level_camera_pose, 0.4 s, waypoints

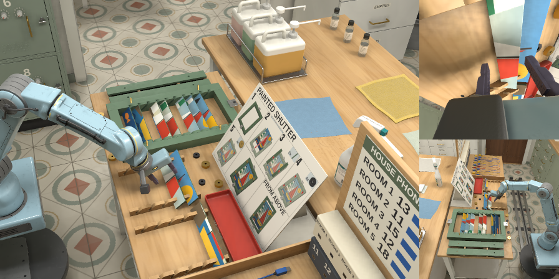R -145 1096 1021, 40 91 14, 86 -42 30, 57. Base. Camera 1968, 1 67 74, 100 -2 0
R464774505540591514586458530057 B500500500

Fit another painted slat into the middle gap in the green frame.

R469778507539591514586458531057
